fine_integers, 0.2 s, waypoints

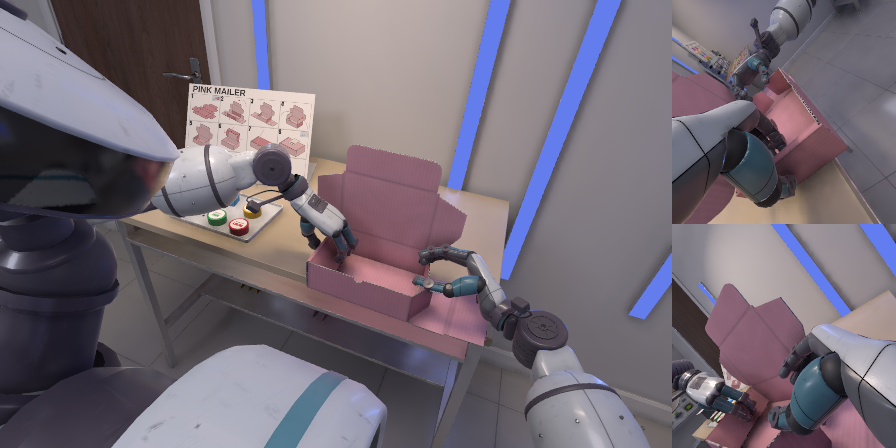R 707 -199 887, -3 98 -20, 98 7 21, 46, tips 22 25 153, 30 91 155, 6 92 155. L 716 32 846, 22 -6 -97, 3 100 -5, 31, tips 22 -35 152, 30 -87 154, 6 -86 154. Base. Camera 43 -249 1445, 76 30 -58, 39 -92 4
70682,-19910,88662,-12082,-15444,-12272,4636,2150,2460,15343,2955,9115,15474,555,9156,15480,71613,3191,84602,344,29175,-807,3074,2191,-3533,15207,3004,-8691,15398,638,-8602,15385,0,0,0

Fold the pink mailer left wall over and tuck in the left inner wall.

70809,-19819,87759,-11990,-15480,-12339,4848,846,2255,15145,2953,9140,15415,460,9112,15499,71827,3320,84297,298,29230,-53,1860,2291,-4333,15107,2976,-8077,15311,638,-8302,15385,5,-4,-1
